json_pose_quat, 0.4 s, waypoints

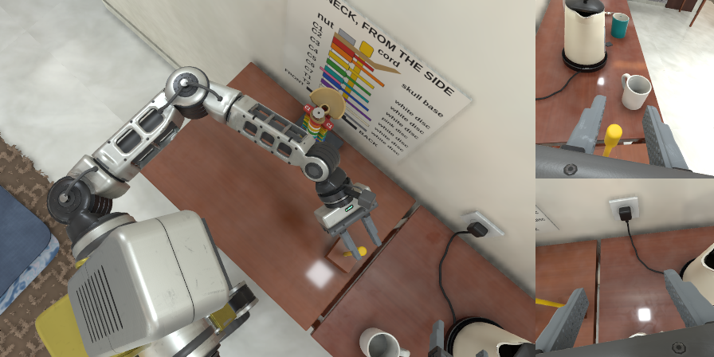R 451 -415 357, 65 20 -73, 30 -96 0, 80. L 441 -184 307, -6 -87 -48, -100 7 0, 40. Base. Camera 253 -97 1117, 14 18 -97, 79 -61 0
{"right": {"position": [0.451, -0.415, 0.357], "rotation": [0.055, -0.921, -0.139, -0.361], "gripper": 0.080}, "left": {"position": [0.441, -0.184, 0.307], "rotation": [0.372, 0.587, -0.630, 0.346], "gripper": 0.040}, "base": [0.000, 0.000, 0.000]}

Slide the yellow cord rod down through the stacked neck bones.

{"right": {"position": [0.451, -0.416, 0.356]}, "left": {"position": [0.444, -0.190, 0.301], "rotation": [0.371, 0.606, -0.588, 0.386]}}
